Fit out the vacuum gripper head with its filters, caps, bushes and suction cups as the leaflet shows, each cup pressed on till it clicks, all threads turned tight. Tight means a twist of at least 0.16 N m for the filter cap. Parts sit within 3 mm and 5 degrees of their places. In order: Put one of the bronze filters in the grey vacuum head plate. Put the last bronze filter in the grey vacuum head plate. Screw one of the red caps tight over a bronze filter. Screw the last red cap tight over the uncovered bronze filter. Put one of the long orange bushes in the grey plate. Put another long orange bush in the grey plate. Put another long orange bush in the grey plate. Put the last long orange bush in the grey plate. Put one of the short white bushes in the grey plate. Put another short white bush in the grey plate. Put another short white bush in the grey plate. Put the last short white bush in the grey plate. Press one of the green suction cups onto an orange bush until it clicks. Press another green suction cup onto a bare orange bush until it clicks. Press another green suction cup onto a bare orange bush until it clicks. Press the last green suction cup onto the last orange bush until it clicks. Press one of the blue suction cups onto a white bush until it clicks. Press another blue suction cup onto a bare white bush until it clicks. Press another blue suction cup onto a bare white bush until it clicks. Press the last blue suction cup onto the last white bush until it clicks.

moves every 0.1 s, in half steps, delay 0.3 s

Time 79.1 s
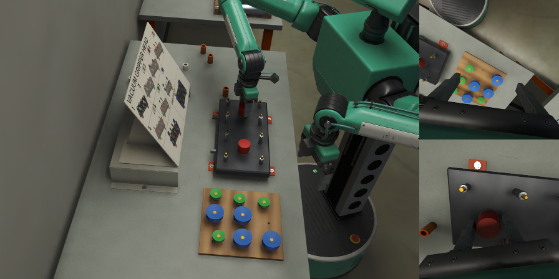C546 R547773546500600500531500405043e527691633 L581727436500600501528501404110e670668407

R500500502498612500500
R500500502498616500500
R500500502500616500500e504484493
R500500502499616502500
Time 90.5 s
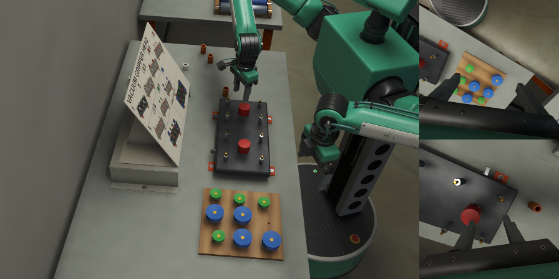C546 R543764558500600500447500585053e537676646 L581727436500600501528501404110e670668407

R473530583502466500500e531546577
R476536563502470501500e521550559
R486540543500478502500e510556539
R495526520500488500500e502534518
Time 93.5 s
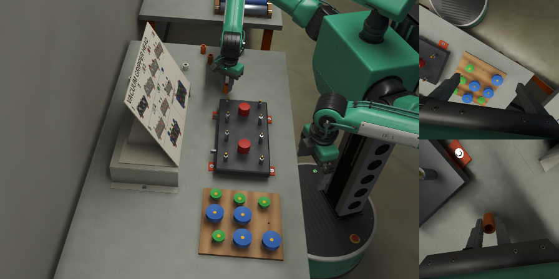C546 R532780587499600500414499551022e546699676 L581727436500600500528500404110e670668407

R535460409500462500500
R538472404500464500500
R540478402500464500500e457468393
R539478400500464498500e463470392
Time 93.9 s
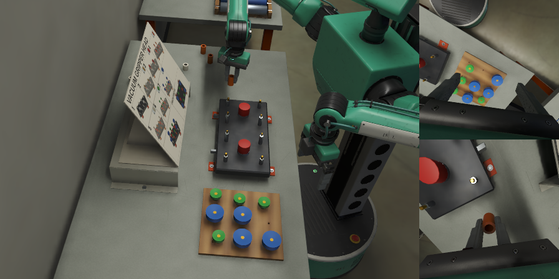C546 R536764576499600500405499530022e543689667 L581727436500600500528500404110e670668407

R539478400498464499500e471476392
R538478402498464500500
R538478402498464500500
R538478402500464500500
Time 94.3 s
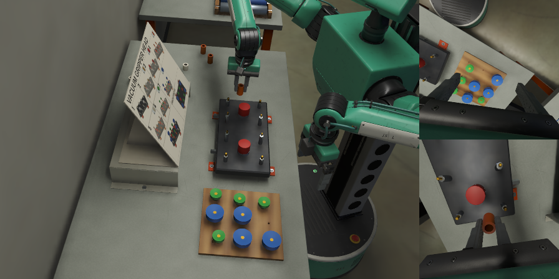C546 R544759556500600501400500504022e534682646 L581727436500600500528500404110e670668407

R538478402500464500500
R538480404498464500500e499492397
R538492404498464500500e503500394
R536506411498464500500e504512398
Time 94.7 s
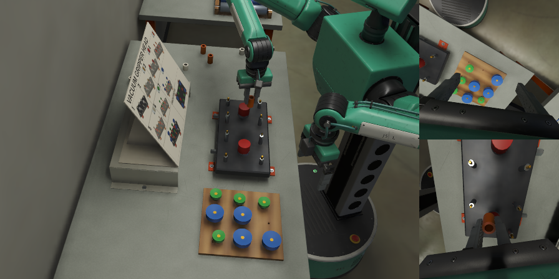C546 R552755535500600501403500477022e530679623 L581727436500600500528500404110e670668407

R526530438500472500500e498526426
R513544470498482500500e494530458
R503532495498490500500e494522485
R501512504e497508497
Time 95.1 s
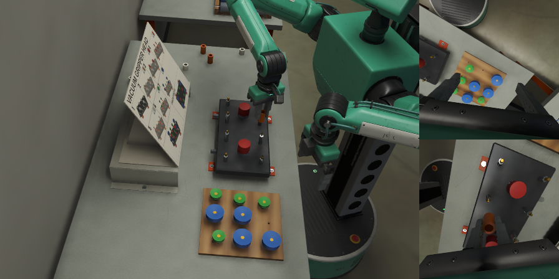C546 R560754512500600501413500450022e530680597 L581727436500600500528501404110e670668408

hold
R502498501
hold
R500506502
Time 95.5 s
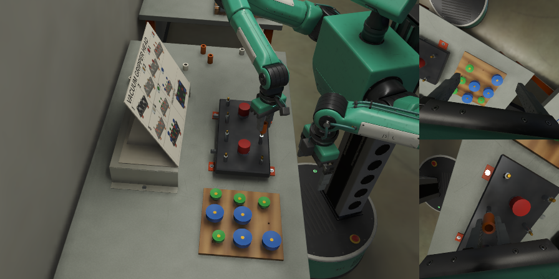C546 R561760510499600500417500445022e530682595 L581727436500600500528500404110e670668408

R501514504
R501520504
R501522504
R500520502
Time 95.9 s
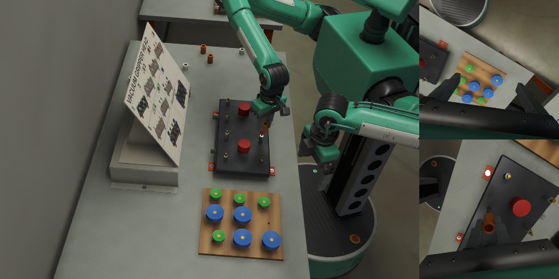C546 R561760510499600500417500445022e529682595 L581727436500600501528501404110e670668407

R500514502
R500508502
R501506504
R502506501
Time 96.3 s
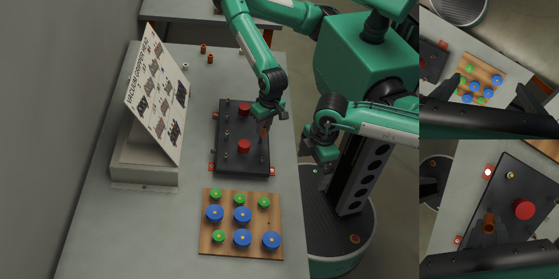C546 R561765510499600500417500445022e529685594 L581727436500600501528501404110e670668407

hold
hold
hold
R502512501
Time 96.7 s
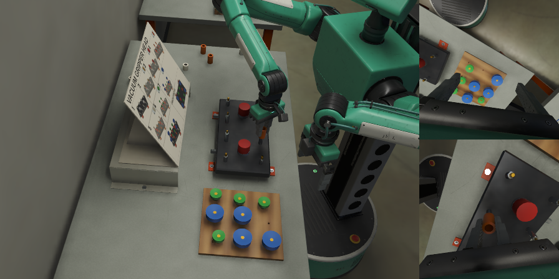C546 R561766510499600500417500445022e528686594 L581727436500600501528501404110e670668407

R502528501
R502538501
R502534501
R502524501
R502514501500500500516
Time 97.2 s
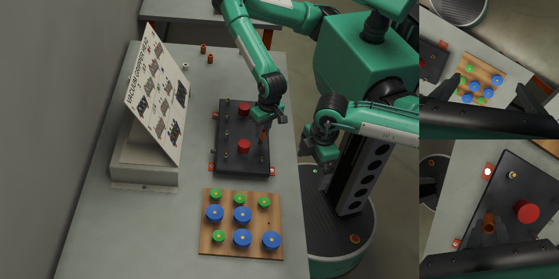C546 R561769510499600500416500445022e528687593 L581727436500600501528501404110e670668407

hold
hold
hold
hold
